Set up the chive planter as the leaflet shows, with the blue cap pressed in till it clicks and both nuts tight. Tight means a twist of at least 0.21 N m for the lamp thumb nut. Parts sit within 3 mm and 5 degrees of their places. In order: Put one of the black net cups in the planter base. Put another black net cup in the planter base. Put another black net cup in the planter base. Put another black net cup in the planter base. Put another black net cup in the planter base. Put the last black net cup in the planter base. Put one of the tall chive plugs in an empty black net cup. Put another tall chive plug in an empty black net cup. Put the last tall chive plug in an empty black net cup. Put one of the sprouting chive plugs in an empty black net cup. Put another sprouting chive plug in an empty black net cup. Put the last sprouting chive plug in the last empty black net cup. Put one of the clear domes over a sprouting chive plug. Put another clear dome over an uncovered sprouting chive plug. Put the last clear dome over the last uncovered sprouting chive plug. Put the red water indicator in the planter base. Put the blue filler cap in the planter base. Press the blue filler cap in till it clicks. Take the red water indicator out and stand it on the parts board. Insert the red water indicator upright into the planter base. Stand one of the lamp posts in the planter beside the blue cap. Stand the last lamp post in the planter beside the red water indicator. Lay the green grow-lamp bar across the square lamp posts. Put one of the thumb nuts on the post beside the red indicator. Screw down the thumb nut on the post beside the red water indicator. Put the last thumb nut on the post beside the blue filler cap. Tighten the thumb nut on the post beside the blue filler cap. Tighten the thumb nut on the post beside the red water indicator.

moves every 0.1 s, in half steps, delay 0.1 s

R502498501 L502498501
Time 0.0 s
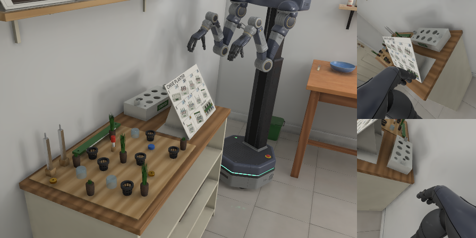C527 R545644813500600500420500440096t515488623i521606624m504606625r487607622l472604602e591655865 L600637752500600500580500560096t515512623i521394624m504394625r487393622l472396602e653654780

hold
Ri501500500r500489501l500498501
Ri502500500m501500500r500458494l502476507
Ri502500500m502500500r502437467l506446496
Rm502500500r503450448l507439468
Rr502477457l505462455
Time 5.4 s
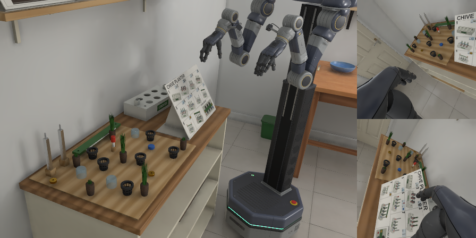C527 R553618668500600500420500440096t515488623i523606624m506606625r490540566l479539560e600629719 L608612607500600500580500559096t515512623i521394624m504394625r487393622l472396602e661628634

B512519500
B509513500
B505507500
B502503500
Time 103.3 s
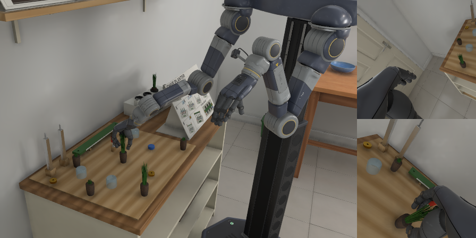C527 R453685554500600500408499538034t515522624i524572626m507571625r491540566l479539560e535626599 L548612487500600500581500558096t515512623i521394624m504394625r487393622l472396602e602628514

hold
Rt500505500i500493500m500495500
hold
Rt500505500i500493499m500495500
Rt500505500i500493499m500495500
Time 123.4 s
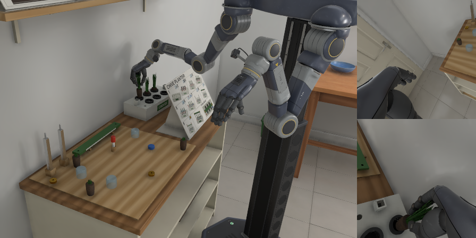C527 R455667690500600500401500487011t515532625i525556626m506559626r490541561l479540555e540618648 L548612487500600500581500558096t515512623i521394624m504394625r487393622l472396602e602629514

R503534500
R503524500
R503512500
hold
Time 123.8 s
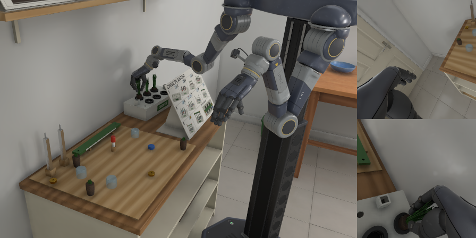C527 R455674690500600500401500487011t515532625i525556626m506559626r490541561l479540555e540618647 L548612487500600500581500558096t515512623i521394624m504394625r487393622l472396602e602629514

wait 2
R504498498
Rt501505499i499497499m500498499
R503496500t500502500i500499500m500499500
Rt500499500i500501500m500501500
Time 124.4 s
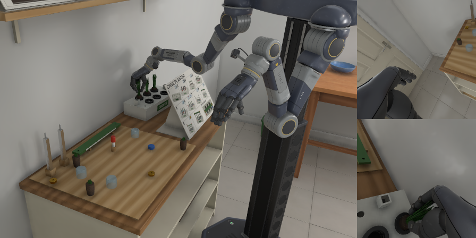C527 R455675690500600500401500487011t515532625i525556626m506559626r490541561l479540555e540618647 L548612487500600500581500558096t515512623i521394624m504394625r487393622l472396602e602629514

R503494500t500498500i500502500m500502500
R503492500t500497500i500503500m500504500
R503476500t500496500i500504500m500505500
R503454500t500490499i499515499m500511499r500500502l500500502
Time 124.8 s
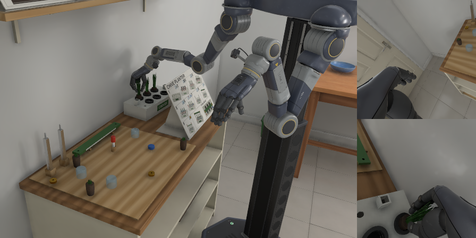C527 R455673690500600500401500487017t514529625i525559627m506562626r490541561l479540555e540618647 L548612487500600500581500558096t515512623i521394624m504394625r487393622l472396602e602629514

R503430500t500490499i499515499m500512499r500499503
R503418495500502500500t501493499m500509500r500499504
R501434467500512500500l500500502
R499464436500520500500r500500502
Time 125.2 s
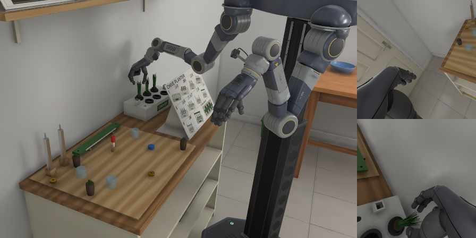C527 R455658689500600501401500489040t515519624i524574626m506574625r490540564l479540557e541619646 L548612487500600500581500558096t515512623i521394624m504394625r487393622l472396602e602629514

R499484411498526499500l500500502e527536451
R500492400498532499500
R501496395500532500500l500499501
R502500396500532500500
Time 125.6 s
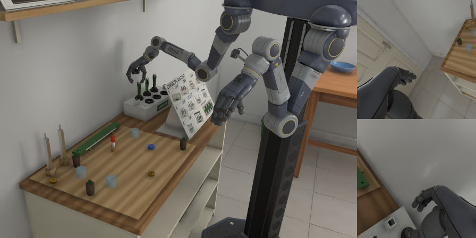C527 R455655669500600500401500510041t515519624i524575626m506575625r490540565l479540559e547627634 L548612487500600500581500558096t515512623i521394624m504394625r487393622l472396602e602628514

R507502397499534502500
R512502396499534502500
R518502398498532499500
R524504400498532499500
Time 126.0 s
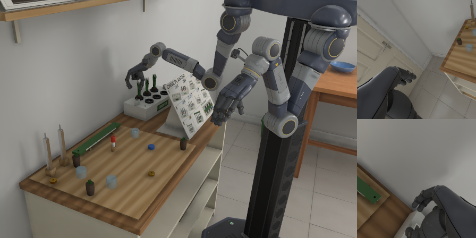C527 R456656646499600500406499535041t515519624i524575626m506575625r490540565l478539559e553632622 L548612487500600500581500558096t515512623i521394624m504394625r487393622l472396602e602628514

R533508401500532500500
R543510405500532500500
R552510409500534500500
R558512414498534499500
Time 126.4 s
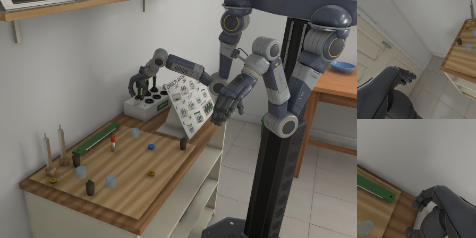C527 R464658624499600500418499557041t515519624i524575626m506575625r490540565l478539559e561634615 L548612487500600500581500558096t515512623i521394624m504394625r487393622l472396602e602628514

R567514423498532499500
R574516430500532500500
R578518435500532500500
R583522439498534499500
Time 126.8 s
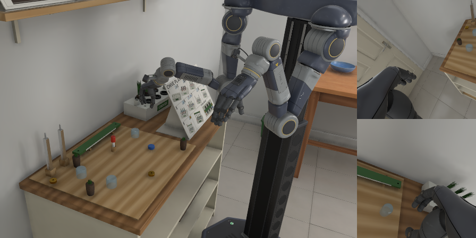C527 R479661607499600500435499576041t515519624i524575626m506575625r490540565l478539559e569634612 L548612487500600500581500558096t515512623i521394624m504394625r487393622l472396602e602628514

R587524446500534497500
R589526450500532497500
R590530453498532499500
R589534458498532499500
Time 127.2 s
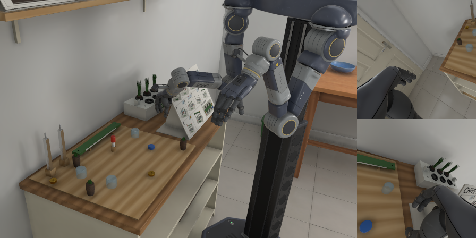C527 R498666595499600500456499590041t515519624i524575626m506575625r490540565l478539559e575634613 L548612487500600500581500558096t515512623i521394624m504394625r487393622l472396602e602628514

R588542462500534497500
R581550465500532497500e511498498
R560556474498528499500e507500497
R539554486498524499500
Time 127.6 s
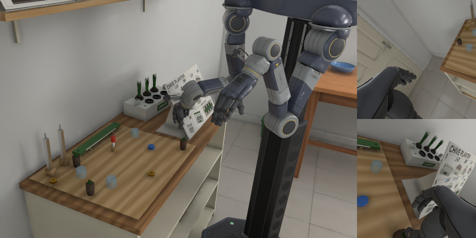C527 R516676586499600500479499598041t515519624i524575626m506575625r490540565l478539559e578633613 L549612487500600500581500558096t515512623i521394624m504394625r487393622l472396602e602628514

R521532495
R506510499498504499500
hold
hold
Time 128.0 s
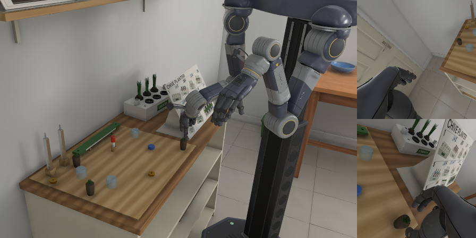C527 R519682585499600500487500599041t515519624i524575626m506575625r490540565l478539559e578633613 L548612487500600500581500558096t515512623i521394624m504394625r487393622l472396602e602628514

R503522502
R502544504
R500548503
R500540500
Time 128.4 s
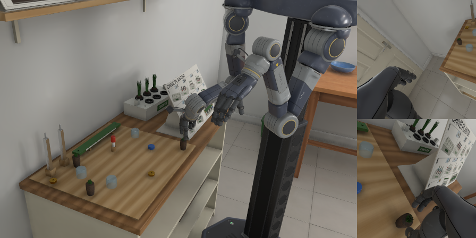C527 R519688585500600500487500599041t515519624i524575626m506575625r490540565l478539559e578633613 L549612487500600500581500558096t515512623i521394624m504394625r487393622l472396602e602629514

R502524501
hold
hold
hold
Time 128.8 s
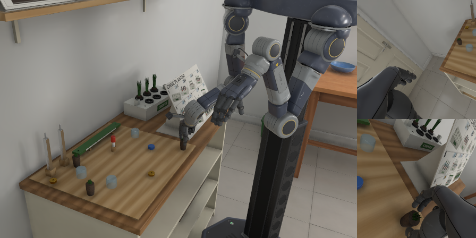C527 R519693585499600500487500599041t515519624i524575626m506575625r490540565l478539559e578633613 L548612487500600500581500558096t515512623i521394624m504394625r487393622l472396602e602629514

Rt500504501i500494500m500495500
hold
Rt500504500i500494500m500495500
Rt500506500i500494500m500495500
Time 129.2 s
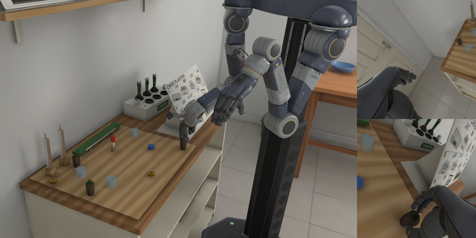C527 R519693585499600500487500599032t515522625i524569626m506570625r490540565l478539559e578633613 L548612487500600500581500558096t515512623i521394624m504394625r487393622l472396602e602629514

Ri500494500m500495500
Rt500505500i500494500m500495500
Rt500499500i499499500m500495500
Rt500504499i499497499m500499499
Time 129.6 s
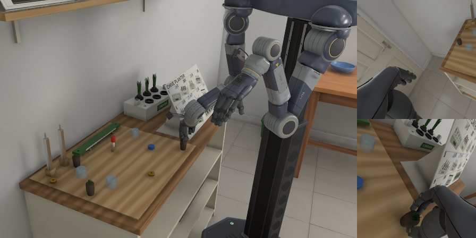C527 R519693585499600500487500599026t515524625i524565626m506565626r490540565l478539559e578633613 L549612487500600500581500558096t515512623i521394624m504394625r487393622l472396602e602628514

Rt500509498i499495499m500498499r500500499l501500499
Rt501511498i500495499r500500497l501500497
R502492501t501509498
R502478501r500500497l500500497
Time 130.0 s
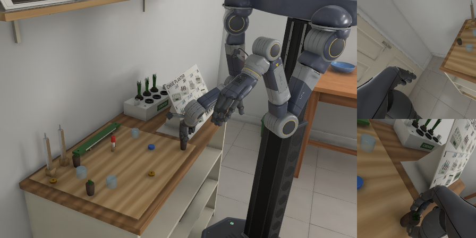C527 R519692585499600500487500599025t515525625i525565626m506565626r491540563l479539557e578633613 L548612487500600500581500558096t515512623i521394624m504394625r487393622l472396602e602629514

R493464507500502500500m500497499r500500497
R477450515501504498500l500501498
R453446528500508500500r499501498
R431452542500512500500l500501499
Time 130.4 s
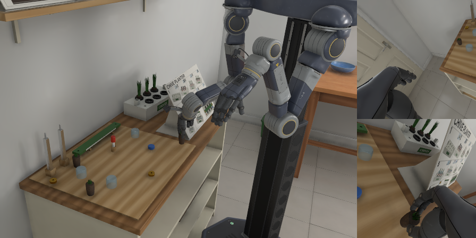C527 R514682588500600500490500600025t515525624i525565626m506565626r490540560l479540555e574634613 L549612487500600500581500558096t515512623i521394624m504394625r487393622l472396602e602629514

R420458551500512500500i499494498r499501499l500501499
R416464556500512500500r500501498l500501499
R417470559500512500500
R416474560500510500500t502509499l500500499
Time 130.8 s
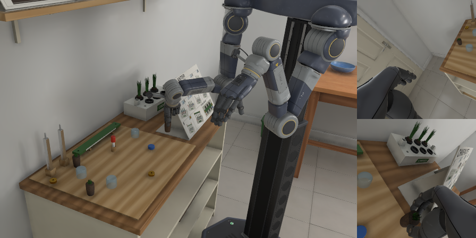C527 R495674600500600500500500600025t515525624i525564626m506565626r490542558l478541553e560634614 L548612487500600500581500558096t515512623i521394624m504394625r487393622l472396602e602629514

R419476563500510500500r500501499e427486520
R421478567502512501500t502509498e429482524
R423480571500512503500t501510498m500496499l501500499e433480521
R428480574499512502500
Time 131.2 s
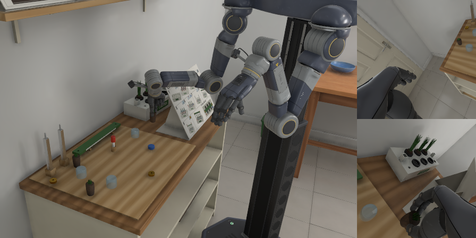C527 R476670615500600500509500600024t516525625i525564626m506565626r490542558l478541553e545630619 L548612487500600500581500558096t515512623i521394624m504394625r487393622l472396602e602628514

R435482581500512500500m500495498r500500499
R444484586502512501500l500501499
R454484592500512503500
R465484598500510503500
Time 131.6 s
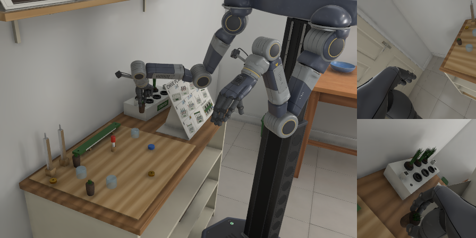C527 R463667634500600500518500598024t516525625i525564625m506565626r490542557l478542551e535625624 L548612487500600500581500558096t515512623i521394624m504394625r487393622l472396602e602628514

R482486602502510501500e479480534
R495490604500512500500e488484538
R509492605500512500500t500508498i499496499m500496498e499490533
R522492604502512501500i499497499r500500501l500499501e508494530
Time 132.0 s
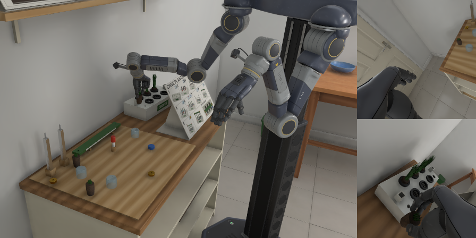C527 R461665657501600499527501596024t516525625i525564625m506565625r490542557l478542551e532622631 L548612487500600500581500558096t515512623i521394624m504394625r487393622l472396602e602629514

R532494601502512501500i499496499e514496529
R538494598502512501500t500507499i499497500e516498529
R545496596502512501500r500500501l501500501e519498528
R551498595502510501500i499497499
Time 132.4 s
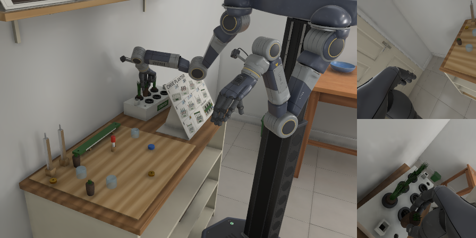C527 R468664680500600500535500594025t516525625i524564626m506565625r490542558l478541552e536621638 L548612487500600500581500558096t515512623i521394624m504394625r487393622l472396602e602629514

R555502593500510500500
R557504589500512500500
R557506589502512501500
R560510589502512501500
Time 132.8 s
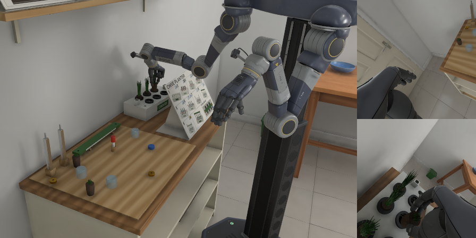C527 R480665700500600500543500590025t515525625i524564625m506565625r490542558l479541553e540621643 L548612487500600500581500558096t515512623i521394624m504394625r487393622l472396602e602628514

R557516579500512500500
R547524565500510500500t500509498
R532520542503506500500t500510498i499496499
R516508516r500500499l500500499
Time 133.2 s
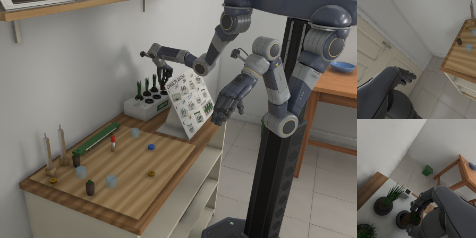C527 R490670715500600500550500587024t515525625i524564625m506565625r490542558l479541553e542620647 L548612487500600500581500558096t515512623i521394624m504394625r487393622l472396602e602628514

Rt500509498
Rt500507498i500497499m500496499
Rr500500501l500500501
hold
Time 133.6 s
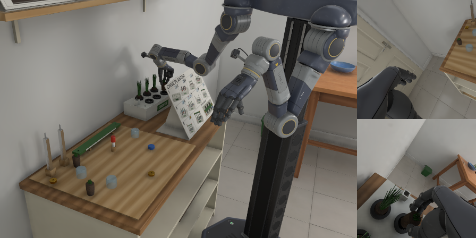C527 R490670715500600500550500587025t515525624i524564625m506566625r490542558l478541552e542620647 L548612487500600500581500558096t515512623i521394624m504394625r487393622l472396602e602628514

R504502501
R506516502
R506532502e502498504
R506540499
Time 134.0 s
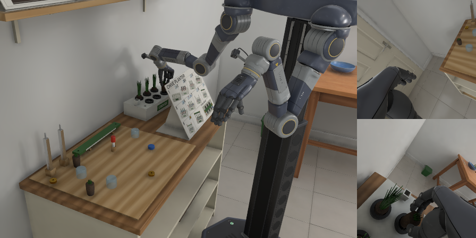C527 R490674716500600500550500587025t515525624i524564625m506566625r490542559l478541553e543620647 L548612487500600500581500558096t515512623i521394624m504394625r487393622l472396602e602628514

R503540500
R503534500
R503524500
R503512500
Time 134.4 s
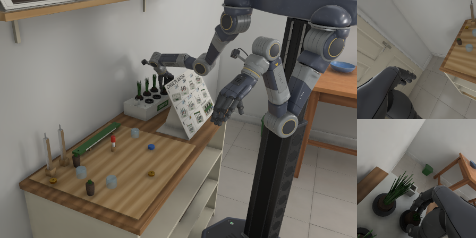C527 R491682716500600500550500587025t515525624i524564625m506566625r490542559l478541553e542619647 L548612487500600500581500558096t515512623i521394624m504394625r487393622l472396602e602628514

R503502500
R503498500
hold
Rt500505499i499498500m500497499
Rt500502500i500499500m500499500
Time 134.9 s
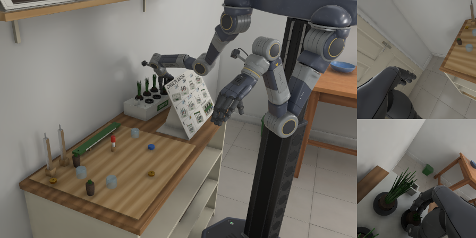C527 R491683716500600500550500587025t515525624i524564625m506566625r490542559l478541553e542619647 L548612487500600500581500558096t515512623i521394624m504394625r487393622l472396602e602628514

R503496500t500499500i500501500m500501500
R503494500t500498500i500502500m500502500
R503490500t500497500i500504500m500504500
R503474500t500496500i500504500m500504500
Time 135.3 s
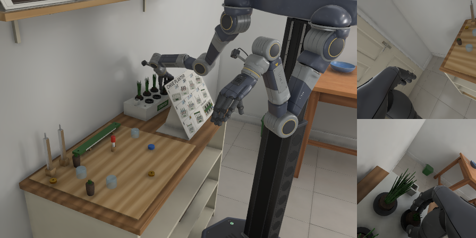C527 R491682716500600500550500587029t515523625i524566626m506568626r490542559l478541553e542619647 L548612487500600500581500558096t515512623i521394624m504394625r487393622l472396602e602628514

R502458497t500495500i500508500m500506500r500500502l500500502
R496458488500496500500t500497500
R491466474500490500500t500499500i499505500r500497504l501498503
R479472453500484500500r500498504l501498503
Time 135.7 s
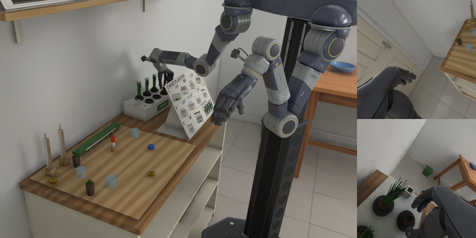C527 R489674713500600501547500589040t515519625i524574626m506574626r490541561l478540555e543621645 L548612487500600500581500558096t515512623i521394624m504394625r487393622l472396602e602628514

R470476435499482502500r500499504l501499503
R466480424499480502500r500500502l500500502
R464486423498478499500r500500502l500500502e507512480
R464490423498478499500e504508483
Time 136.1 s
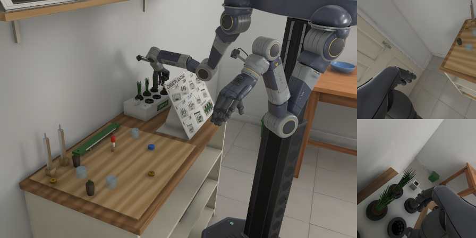C527 R481669697500600500532500595040t515519625i524575626m506574626r490540565l479539559e545624640 L548612487500600500581500558096t515512623i521394624m504394625r487393622l472396602e602628514

R468494431500480500500
R474496443500484500500
R483496458500488500500
R492498477
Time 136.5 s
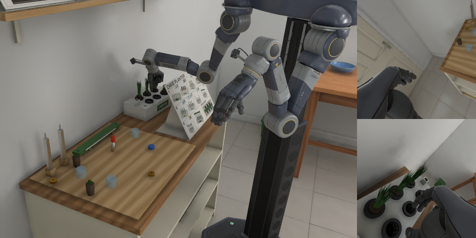C527 R475669684500600500520500598040t515519625i524575626m506574626r490540566l479539560e546626636 L548612487500600500581500558096t515512623i521394624m504394625r487393622l472396602e602628514

hold
hold
hold
B503502500
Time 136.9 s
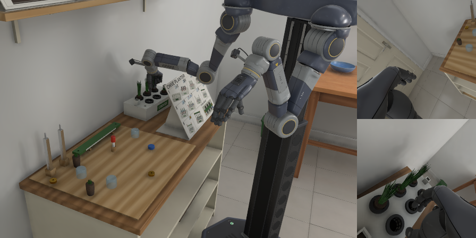C527 R474669683500600500520500598040t515519625i524575626m506574626r490540566l479539560e545626636 L548612487500600500581500558096t515512623i521394624m504394625r487393622l472396602e602628514

B511507500
B523513500
B534519500
B542525500
